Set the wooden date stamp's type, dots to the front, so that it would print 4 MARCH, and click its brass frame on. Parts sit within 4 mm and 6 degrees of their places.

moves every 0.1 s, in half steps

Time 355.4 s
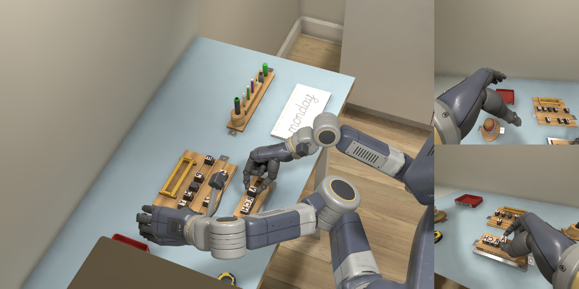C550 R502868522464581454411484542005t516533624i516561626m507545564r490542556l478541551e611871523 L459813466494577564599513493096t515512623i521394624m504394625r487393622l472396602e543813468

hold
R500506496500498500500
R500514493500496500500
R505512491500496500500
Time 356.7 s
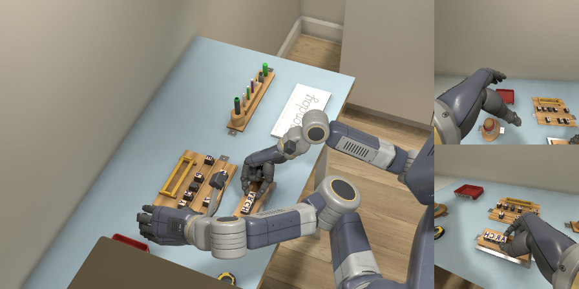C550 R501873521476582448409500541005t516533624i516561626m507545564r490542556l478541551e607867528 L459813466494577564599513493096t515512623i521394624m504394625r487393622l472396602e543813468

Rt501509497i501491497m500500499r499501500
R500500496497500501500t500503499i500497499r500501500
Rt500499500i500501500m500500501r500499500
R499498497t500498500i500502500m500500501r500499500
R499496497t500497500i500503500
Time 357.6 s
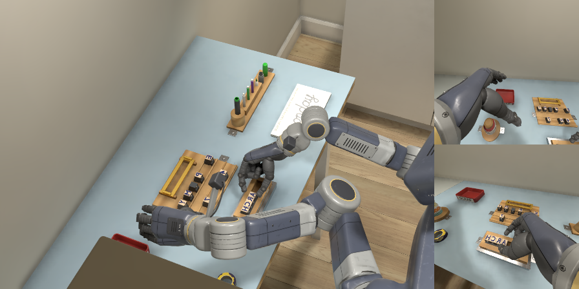C550 R501868520476581447409500541014t516527624i516568626m507544567r490541558l478541553e606865531 L459813466494577564599513494096t515512623i521394624m504394625r487393622l472396602e543813468

R464474509m500501504l501499503
R441488516m500500502r500501504l500500502
R424502521503500499500m500500502l500500502
R413506524
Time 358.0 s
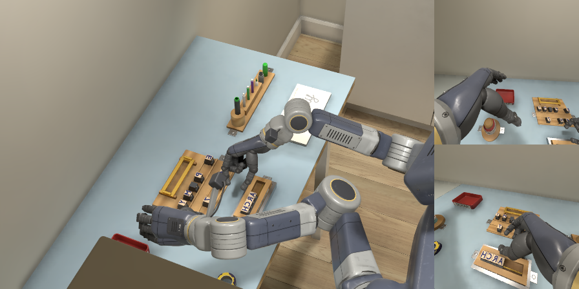C550 R489866524477581447409501541016t515526624i516568626m507544572r490541564l478540557e596858536 L459813466494577564599513494096t515512623i521394624m504394625r487393622l472396602e543813468

R408508524m499500502r500500502l500500502e429456513
R408508524502502501500l500500502
R413510524r500499501
R429516513502502501500m500499501
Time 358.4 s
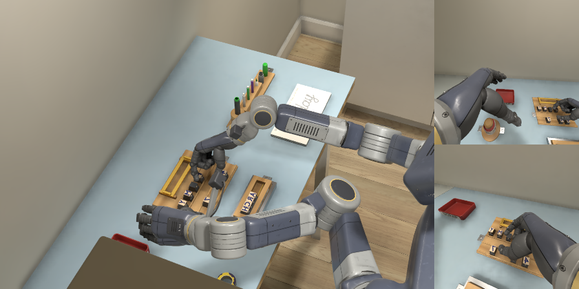C550 R468868530477582447409501541016t515526624i516568626m506544573r490541566l478539559e579848537 L459813466494577563599513494096t515512623i521394624m504394625r487393622l472396602e543813468

R447522503
R468520495i499500500
R486514492
R497508493
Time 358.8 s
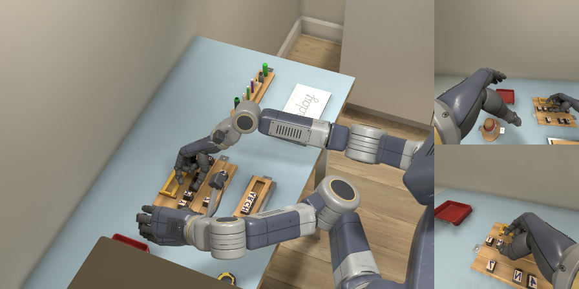C550 R460872530477582448409500541015t515526624i515568626m506543574r490540566l478539560e572846534 L459813465494577564599513494096t515512623i521394624m504394625r487393622l472396602e543813468

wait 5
R503498499
hold
hold
hold
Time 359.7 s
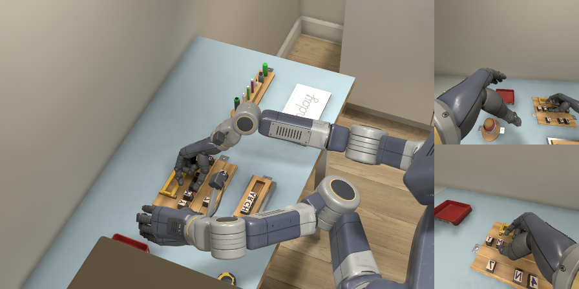C550 R460873530476582448409500541015t515526624i515568626m506543574r490540566l478539560e573846534 L459813465494577564599513494096t515512623i521394624m504394625r487393622l472396602e543813468

R504510490500502500500
R502522485t500504500i500495500
R499522486t500505500i500494500
R498514487t500505500i501494500
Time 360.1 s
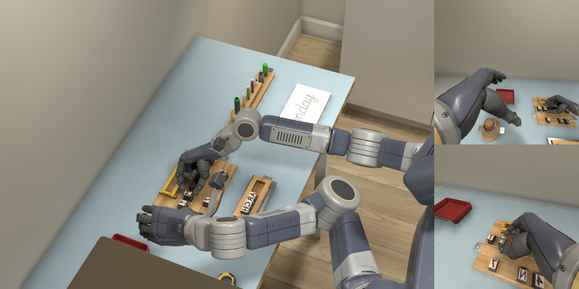C550 R460876528476582448409500542010t515529624i515565626m506543574r490540566l478539560e573848533 L459813465494577564599513494096t515512623i521394624m504394625r487393622l472396602e543813468

R500506493t500504500i501494500
Rt500504500i501494500
R501498498t500501499i500497499
R501496498t500505498i500494497m500500499r500500499l501500499
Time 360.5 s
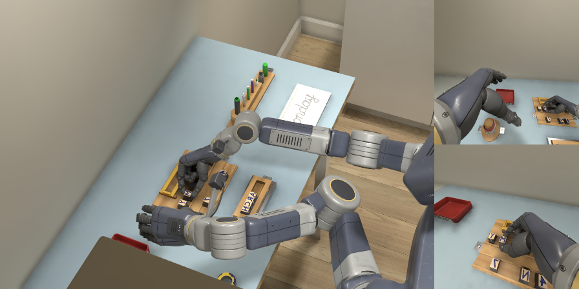C550 R460877527476582448409500542006t515531625i516561626m506543574r490540566l478539560e573849532 L459813465494577564599513493096t515512623i521394624m504394625r487393622l472396602e543813468

R502482497t500510497i501490496m500500497r500500497l501500497
R504464498t501512497i502489497
R510446499501500503500m500500497r500500497l501500497e506482518
R524438498502500504500m500500497r500500497
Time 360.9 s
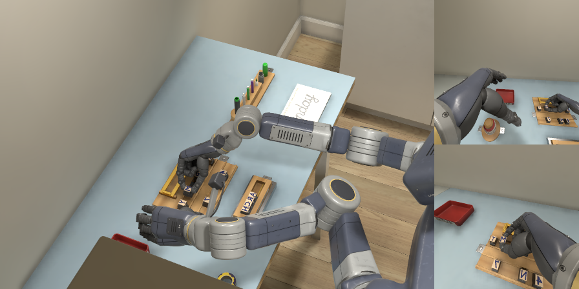C550 R461870527475582448409499542005t515532624i516560626m506543571r490540563l479539556e574847534 L459813465494577564599513493096t515512623i521394624m504394625r487393622l472396602e543813468

R554452500504502505500m500500497r500500497l500500498
R582476501503500507500m500500497r500500497l500500498
R599490502502500508500
R608496500504500509500m500500497r500501497l500501498
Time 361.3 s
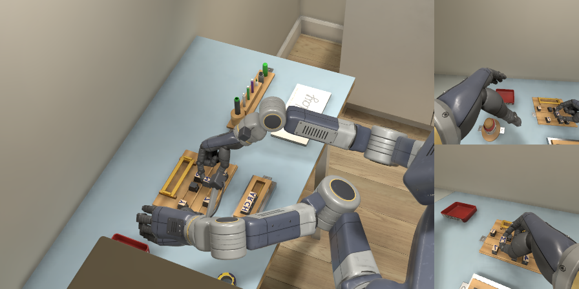C550 R476864528470582451410494543005t515532624i516560626m506544568r491540559l479540554e588854537 L459813465494577564599513493096t515512623i521394624m504394625r487393622l472396602e543813468

R610498500504500509500e596554481
R606500499504500509500t502511497m500500497l500501498e592550472
R589512493503498507500r499501499
R568522488501498505500
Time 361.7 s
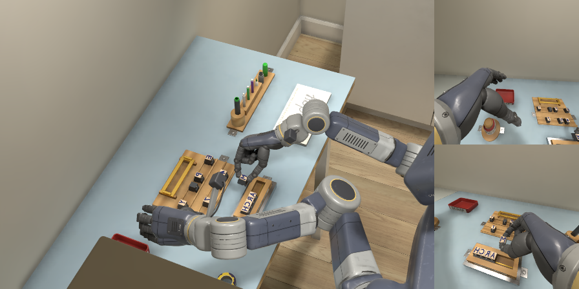C550 R498864528464581454411486543005t515532624i516560626m506544564r490541557l479541552e608866530 L459813466494577564599513493096t515512623i521394624m504394625r487393622l472396602e543813468

R542522486m500501498r499501499l500501499
R518518485
hold
R502502497r500501499
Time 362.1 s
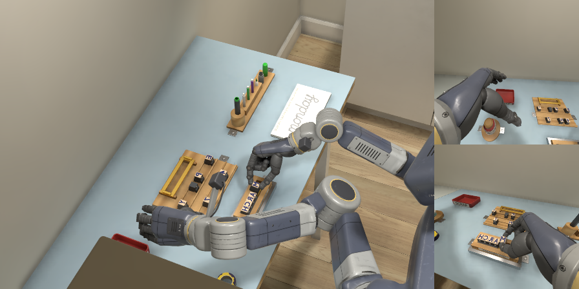C550 R504868525463580453411484543006t515532624i516560626m506545563r490542556l478542551e613870524 L459813465494577564599513494096t515512623i521394624m504394625r487393622l472396602e543813468

hold
hold
hold
R498506496502500501500
R498514496
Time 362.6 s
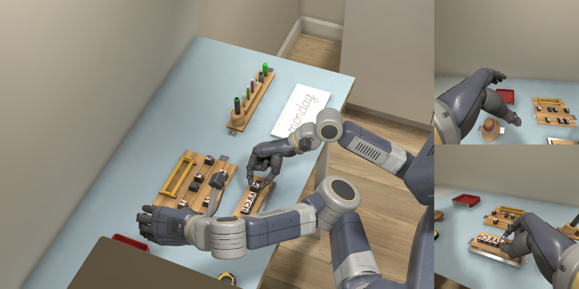C550 R504869525463581454411484543006t515532624i516560626m506545562r490543556l478542551e613871523 L459813466494577564599513493096t515512623i521394624m504394625r487393622l472396602e543813468

R504512493
R509506494501500498500
R504502498498500492500
R496504500494500487500
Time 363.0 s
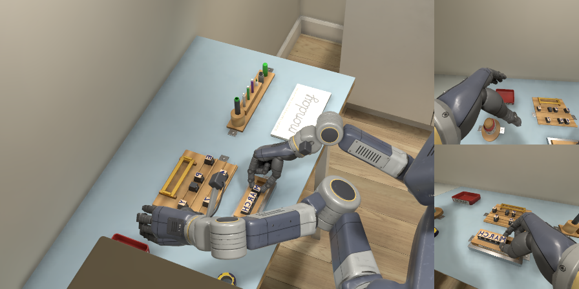C550 R505871525465581453411487543006t515532624i516560626m506545562r490543556l478542551e613871523 L459813465494577564599513493096t515512623i521394624m504394625r487393622l472396602e543813468

R491508499492500483500
R489510498493500481500
R492504498496500488500
hold
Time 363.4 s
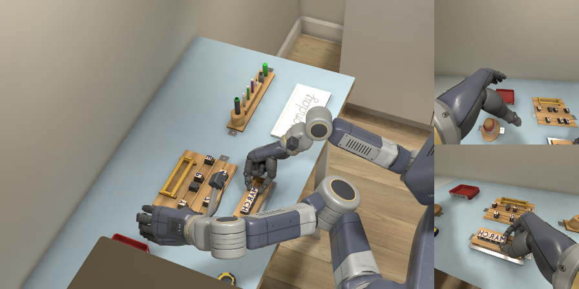C550 R503873525475582449410499543006t516532624i516560626m506545562r490543556l478542551e608867528 L459813466494577564599513494096t515512623i521394624m504394625r487393622l472396602e543813468

R501498498
hold
Rt501508497i501492497
Rt500503499i500497499
R499500497497500501500t500499500i500501500
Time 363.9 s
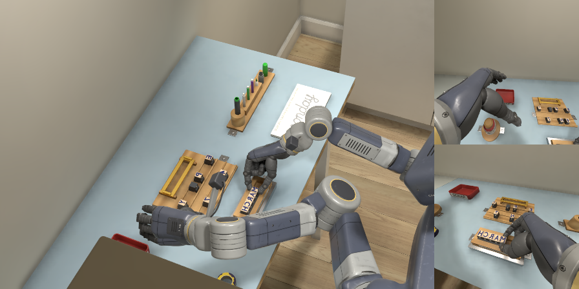C550 R503873525475582449410500543007t516531624i516560626m506545562r490543556l478542551e608867528 L459813466494577564599513494096t515512623i521394624m504394625r487393622l472396602e543813468

Rt500498500i500502500
R502498497t500497500i500503500
R502496497t500496500i499504500
R501492498t500496500i499506500m500499505r500500503l500498504
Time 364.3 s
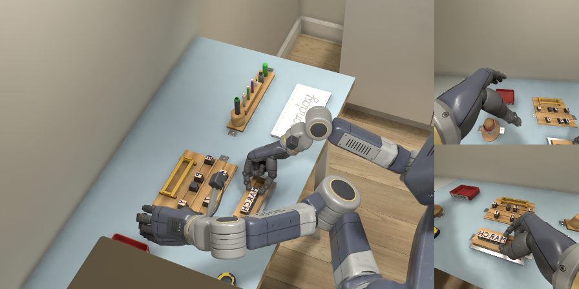C550 R503873524475581448410500543012t516527624i516563626m506545562r490543556l478542551e608867528 L459813466494577564599513494096t515512623i521394624m504394625r487393622l472396602e543813468

R500478500t500498500r500499503l500499503
R497466501m500499508r500498507l501498506e491480523
R485466505r500499504l501500503e482472529
R468472511m500501504l500500503
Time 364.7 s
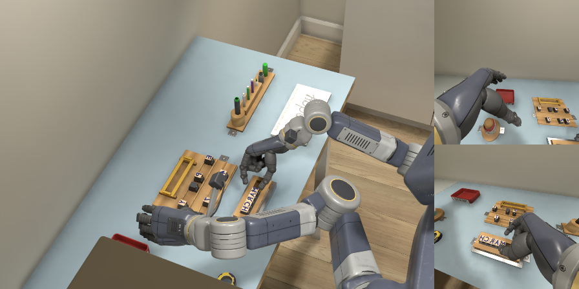C550 R501867525475581448410500543015t515525624i515568626m506543570r490541562l479540556e606863532 L459813466494577564599513494096t515512623i521394624m504394625r487393622l472396602e543813468

R444488519m500500502r500500502l500500502
R425502527m500500502
R417508532m500500502r500500502
R414508534502498501500r500500502l501500501
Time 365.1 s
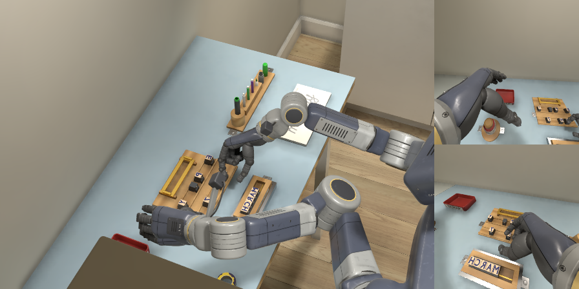C550 R486866532475581447410500543016t515525624i515568626m506543573r490541564l478540558e594856537 L459813466494577563599513494096t515512623i521394624m504394625r487393622l472396602e543813468

R412510533e427452512
R416510531
R432516519m500500501
R449522506
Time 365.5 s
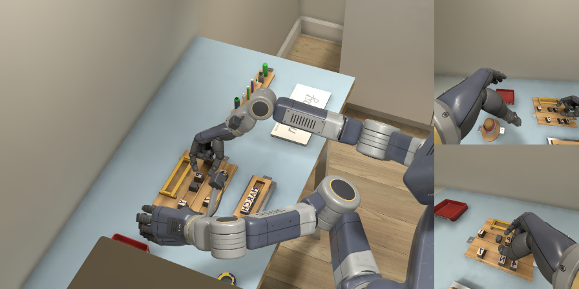C550 R468869538476582447409500542016t515525624i515568626m506543574r490541565l479540559e579847538 L459813466494577563599513494096t515512623i521394624m504394625r487393622l472396602e543813468

R469522497
R488516493
R499508495
R502502497501500498500
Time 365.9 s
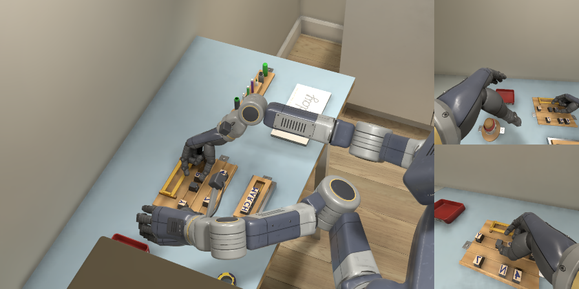C550 R464873538476582448409500542016t515525624i515568626m507543574r490541565l479540559e576846536 L459813465494577564599513494096t515512623i521394624m504394625r487393622l472396602e543813468

hold
R501498498
hold
hold
R497510489
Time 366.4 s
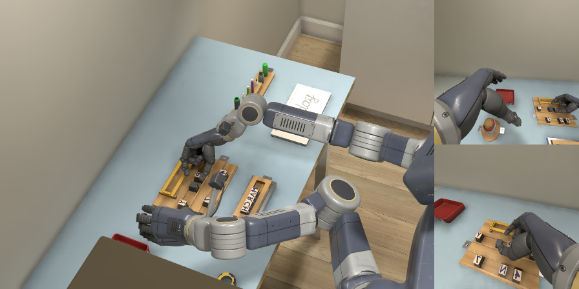C550 R464873538476582448409501542016t515525624i515568626m507543574r490541565l479540559e575846536 L459813465494577564599513494096t515512623i521394624m504394625r487393622l472396602e543813468

R495522481501500503500t500504500i500495500
R498522480i500494500
R498514487t499504500i500494500
R500506493t500504500i501494500
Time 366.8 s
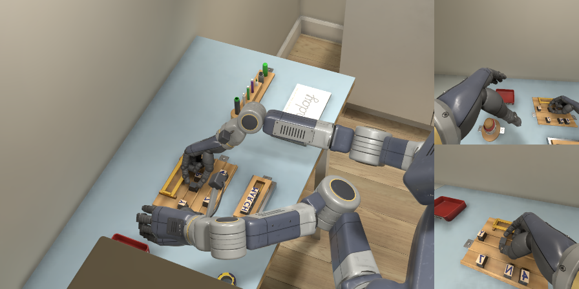C550 R463877534475582448409499542009t515529624i515563626m507543574r490541565l479540559e575848534 L459813465494577564599513494096t515512623i521394624m504394625r487393622l472396602e543813468

Ri501494500
Rt500499500i500497499
R503496499t500504499i500495498m500500499
R501482498t500509498i501491497m500500497r500500498l500500498
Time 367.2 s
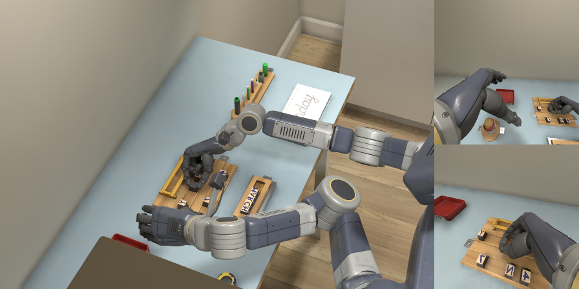C550 R463878534476582448409499542007t515529624i516559625m507543574r490541565l479540559e575848534 L459813465494577564599513494096t515512623i521394624m504394625r487393622l472396602e543813468

R504464498t501513496i502490496r500500497
R511446497i502490497m500500497l501500497
R521436496501500503500t502512497i502489497m500500497r500500497e514486520
R548450494503500507500m500500497r500500497l501501498e541508521
